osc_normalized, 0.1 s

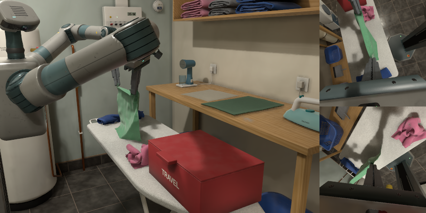R 495 -122 1120, 0 36 -93, -81 -55 -21, 2. L 496 105 1118, -1 -36 -93, -99 15 -5, 2. Base. Camera 38 -1261 1369, 44 86 -25, 89 -46 -2

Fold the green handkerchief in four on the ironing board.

[0.001, -0.005, 0.075, 0.029, 0.033, -0.079, 1.00, 0.003, 0.003, 0.076, -0.027, 0.017, 0.032, 0.99, 0.000, 0.000, 0.000]
